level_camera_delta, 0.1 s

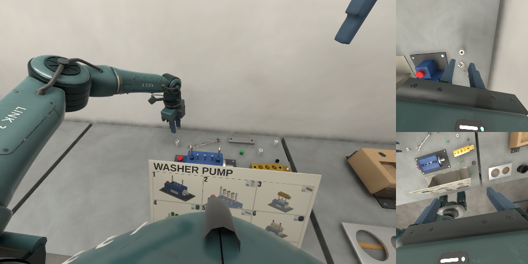R 250 46 220, 0 100 0, 99 0 -11, 110. L -99 465 495, -1 100 0, 40 1 91, 32. Base. Head 6 45. Camera 590, 0 71 71, 100 0 0

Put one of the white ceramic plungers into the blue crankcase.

R500500500 L500542501501495500500 B500500500
